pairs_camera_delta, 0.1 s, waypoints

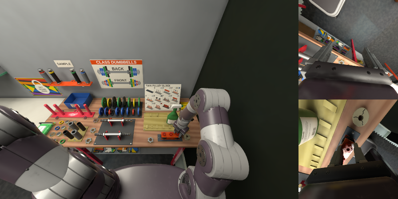R 216 257 751, 0 71 70, 64 54 -55, 35. L -402 352 544, 0 71 70, -91 30 -30, 94. Base. Camera 1535, 0 -71 -70

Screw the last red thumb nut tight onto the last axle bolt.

R: position x=-1 y=+0 z=+0 rotation rx=-0.1 ry=-1.0 rz=-0.9 | L: position x=+0 y=+0 z=+0 rotation rx=+0.0 ry=+0.1 rz=+0.2 | base forward=+0 left=+0 turn_left=+0.0
